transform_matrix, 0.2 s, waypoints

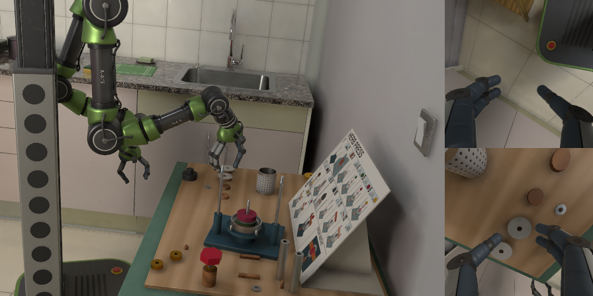R 471 -218 879, -1 -1 -100, -95 -31 2, 54, tips 0 -36 145, 12 35 146, -12 35 147. L 232 228 640, 25 1 -97, -97 -5 -25, 59, tips 0 39 145, 12 -37 146, -12 -37 146. Base. Camera 5 -1633 1500, 28 89 -35, 96 -27 9
right matrix: 0.310 -0.951 -0.013 0.471 -0.951 -0.310 -0.010 -0.218 0.005 0.015 -1.000 0.879; gripper: 0.054; thumb: 0.000 -0.036 0.145; index: 0.012 0.035 0.146; middle: -0.012 0.035 0.147
left matrix: 0.047 -0.968 0.245 0.232 -0.999 -0.045 0.014 0.228 -0.002 -0.246 -0.969 0.640; gripper: 0.059; thumb: 0.000 0.039 0.145; index: 0.012 -0.037 0.146; middle: -0.012 -0.037 0.146
base: 0.000 0.000 0.000

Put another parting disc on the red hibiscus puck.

right matrix: 0.310 -0.951 -0.013 0.470 -0.951 -0.310 -0.010 -0.217 0.006 0.016 -1.000 0.864; gripper: 0.055
left matrix: 0.047 -0.968 0.245 0.232 -0.999 -0.045 0.013 0.228 -0.002 -0.246 -0.969 0.641; gripper: 0.060; index: 0.012 -0.038 0.147; middle: -0.012 -0.038 0.147
